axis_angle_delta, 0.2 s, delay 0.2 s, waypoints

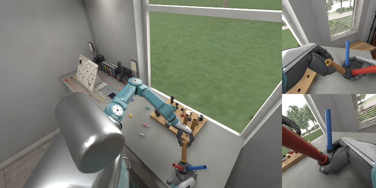R 458 156 17, -3 93 -37, 100 3 0, 60, tips 15 9 124, 23 85 125, 7 83 125. L 457 238 137, 3 -51 -86, -100 -2 -2, 22, tips 15 -27 124, 24 -63 126, 6 -65 125. Base. Camera 286 -167 863, -11 75 -65, 99 9 -6

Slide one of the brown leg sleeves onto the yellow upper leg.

right position: 0.0 0.0 0.0; rotation: 0.48 0.31 -0.82 0.1; gripper: 4.5; thumb: 0.1 1.9 -0.2; index: 0.0 -0.9 0.0; middle: -0.1 -1.0 -0.1
left position: 0.0 0.0 0.0; rotation: 0.77 0.63 0.06 0.5; gripper: 2.5; thumb: 0.0 0.1 0.0; index: -0.1 -0.1 0.0; middle: 0.0 -0.1 0.0
base: 0.0 0.0 0.0
